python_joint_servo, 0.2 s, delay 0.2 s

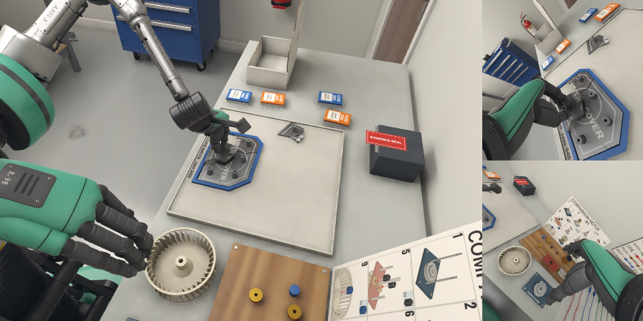R joints 124 33 -70 112 -93 98 -116, 426 -19 316, 0 -1 -100, 97 25 0, 96, tips 15 -12 123, 21 106 124, 4 106 125, -13 107 122, -28 104 102. L joints -16 130 11 121 85 -81 136, 428 399 57, -2 0 -100, -2 -100 0, 7, tips 16 -36 124, 24 -57 126, 6 -58 125, -10 -41 61, -22 -40 55. Torso joints 200. Base. Camera 631 -144 653, -17 64 -75, 96 27 2
right.servo_j([2.161, 0.579, -1.216, 1.947, -1.624, 1.710, -2.022])
right.gripper.move(0.096)
right.move_thumb(0.015, -0.012, 0.123)
right.move_index(0.021, 0.106, 0.124)
right.move_middle(0.004, 0.106, 0.125)
right.move_ring(-0.013, 0.107, 0.122)
right.move_little(-0.028, 0.104, 0.102)
left.servo_j([-0.278, 2.276, 0.191, 2.103, 1.491, -1.420, 2.370])
left.gripper.move(0.007)
left.move_thumb(0.016, -0.036, 0.124)
left.move_index(0.024, -0.057, 0.126)
left.move_middle(0.006, -0.058, 0.125)
left.move_ring(-0.010, -0.041, 0.061)
left.move_little(-0.022, -0.040, 0.055)
torso.move(0.200)
base.move(0.000, 0.000, 0.000)

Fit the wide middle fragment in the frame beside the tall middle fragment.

left.servo_j([-0.265, 2.267, 0.174, 2.125, 1.458, -1.406, 2.381])
left.gripper.move(0.000)
left.move_thumb(0.015, -0.040, 0.123)
left.move_index(0.023, -0.056, 0.125)
left.move_middle(0.006, -0.056, 0.124)
left.move_ring(-0.010, -0.042, 0.060)
